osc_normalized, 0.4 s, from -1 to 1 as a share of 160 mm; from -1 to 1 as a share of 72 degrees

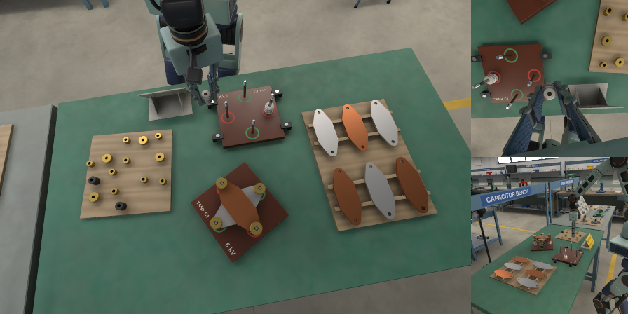R 392 176 148, 0 -1 -100, 58 -82 0, 26. Base. Camera 687 334 602, -31 -10 -94, -22 97 -3

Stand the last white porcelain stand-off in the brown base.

[-0.113, 0.246, -0.042, 0.000, 0.000, 0.000, 1.00, 0.000, 0.000, 0.000]
